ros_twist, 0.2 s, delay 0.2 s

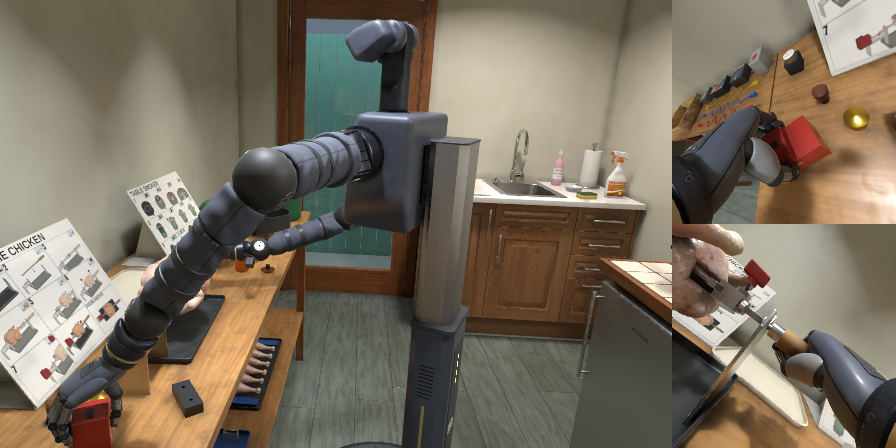R 631 134 82, 60 48 -63, 47 43 77, 0, tips 48 81 83, 20 39 66, 6 37 65, -9 35 64, -20 32 58. L 286 699 48, 0 0 -100, -63 -78 0, 51, tips 15 -13 124, 21 -79 125, 4 -79 125, -13 -79 122, -28 -76 109. Base. Camera -395 1115 613, 45 -85 -27, -88 -48 4

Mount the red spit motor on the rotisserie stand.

right_twist: {linear: {x: 0.000, y: 0.000, z: 0.000}, angular: {x: 0.00, y: 0.00, z: 0.00}}
right_gripper: {position: 0.000}
right_thumb: {thumb_x: 0.000, thumb_y: 0.000, thumb_z: 0.000}
right_index: {index_x: 0.000, index_y: 0.000, index_z: 0.000}
right_middle: {middle_x: 0.000, middle_y: 0.000, middle_z: 0.000}
right_ring: {ring_x: 0.000, ring_y: 0.000, ring_z: 0.000}
right_little: {little_x: 0.000, little_y: 0.000, little_z: 0.000}
left_twist: {linear: {x: 0.000, y: 0.000, z: 0.000}, angular: {x: 0.00, y: 0.00, z: 0.00}}
left_gripper: {position: 0.035}
left_thumb: {thumb_x: 0.001, thumb_y: -0.005, thumb_z: -0.003}
left_index: {index_x: -0.002, index_y: 0.008, index_z: 0.000}
left_middle: {middle_x: 0.002, middle_y: 0.008, middle_z: -0.001}
left_ring: {ring_x: 0.000, ring_y: 0.000, ring_z: 0.000}
left_little: {little_x: 0.000, little_y: 0.009, little_z: 0.000}
cmd_vel: {linear: {x: 0.000, y: 0.000}, angular: {z: 0.00}}
